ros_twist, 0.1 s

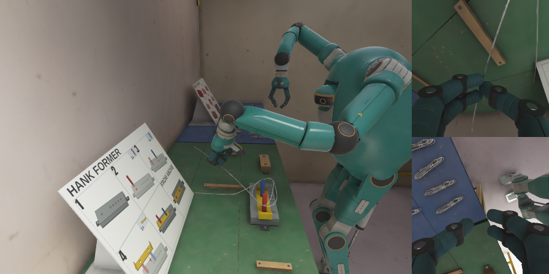R 300 -222 190, 0 0 -100, -94 34 0, 16, tips 0 -17 145, 12 16 147, -12 16 147. L 574 341 111, 24 -44 -87, 63 75 -20, 0, tips 0 7 144, 12 -4 143, -12 -4 143. Base. Camera 488 1163 494, 14 -93 -33, -99 -14 -3

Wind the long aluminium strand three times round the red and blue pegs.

right_twist: {linear: {x: 0.000, y: 0.000, z: 0.000}, angular: {x: 0.00, y: 0.00, z: 0.00}}
right_gripper: {position: 0.017}
right_thumb: {thumb_x: 0.000, thumb_y: 0.000, thumb_z: 0.000}
right_index: {index_x: 0.000, index_y: 0.000, index_z: 0.000}
right_middle: {middle_x: 0.000, middle_y: 0.000, middle_z: 0.000}
left_twist: {linear: {x: 0.004, y: -0.042, z: -0.071}, angular: {x: 0.34, y: 0.10, z: -0.01}}
left_gripper: {position: 0.000}
left_thumb: {thumb_x: 0.000, thumb_y: 0.000, thumb_z: 0.000}
left_index: {index_x: 0.000, index_y: 0.000, index_z: 0.000}
left_middle: {middle_x: 0.000, middle_y: 0.000, middle_z: 0.000}
cmd_vel: {linear: {x: 0.000, y: 0.000}, angular: {z: 0.00}}
